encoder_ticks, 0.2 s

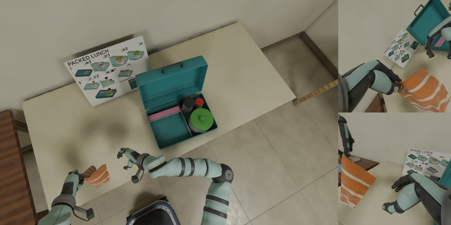R joints 67 65 -34 118 92 -71 95, 536 -103 1012, -5 64 -77, 100 7 0, 41, tips 13 13 105, 18 66 106, 3 67 105. L joints 93 43 -39 110 98 -124 100, 539 43 1092, 17 -4 -98, -95 26 -17, 0, tips 13 -30 105, 18 -41 105, 3 -42 105. Torso joints 173. Base. Camera 426 -231 1823, 27 -18 -95, -44 -90 5
2809,2786,1657,3386,3090,1242,3125,41,13,13,105,18,66,106,3,67,105,3104,2535,1610,3303,3164,636,3188,0,13,-30,105,18,-41,105,3,-42,105,173,0,0,2048

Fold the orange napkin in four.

2893,2745,1636,3332,3142,1204,3109,32,13,17,105,18,61,106,3,63,105,3104,2535,1610,3303,3164,636,3189,0,13,-43,100,17,-34,102,4,-38,103,173,0,0,2048
